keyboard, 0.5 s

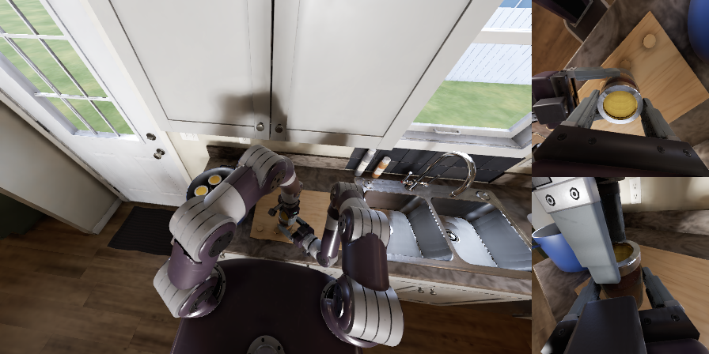R 103 792 356, -59 26 76, 79 1 61, 75. L 94 744 367, 1 100 -1, -45 1 89, 71. Base. Camera 906, 0 78 62, 100 0 0

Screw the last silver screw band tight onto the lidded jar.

R> x25 L> f1 w2 e56 x21
